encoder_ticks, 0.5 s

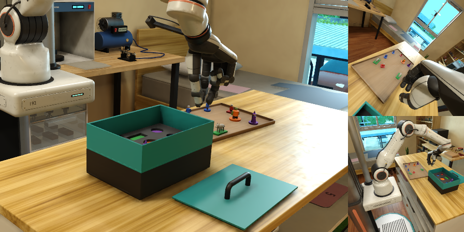R joints -6 33 85 -114 -82 93, 623 202 1003, 0 4 -100, -14 99 4, 14, tips 21 49 177, 34 84 178, 9 84 178, -14 57 94, -31 55 84. Torso joints 559. Base. Camera 1320 -712 1314, -63 72 -31, 74 67 6
1980,2428,3019,749,1113,3104,14,21,49,177,34,84,178,9,84,178,-14,57,94,-31,55,84,559,0,0,2048

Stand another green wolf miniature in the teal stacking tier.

1852,2418,3083,748,1304,3124,14,21,49,177,34,84,178,9,84,178,-14,57,94,-30,55,84,559,0,0,2048
